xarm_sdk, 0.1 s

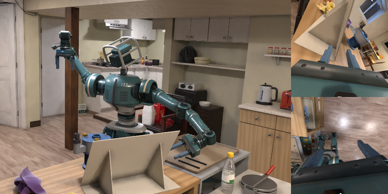R 297 -292 467, 0 0 -100, 0 -100 0, 110. L 523 557 123, 62 -71 -32, -53 -68 50, 45. Base. Camera 1866 949 652, -91 -38 -18, -39 92 5
right.set_servo_cartesian([296.7, -292.0, 467.1, -180.0, 0.0, 0.0])
right.set_gripper_position(850)
left.set_servo_cartesian([522.9, 557.1, 123.5, 122.4, -53.4, 14.0])
left.set_gripper_position(347)
base.move(0.0, 0.0, 0.0)

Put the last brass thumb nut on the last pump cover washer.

left.set_servo_cartesian([528.9, 551.0, 120.8, 122.4, -53.4, 14.0])
base.move(0.2, -0.2, 0.0)
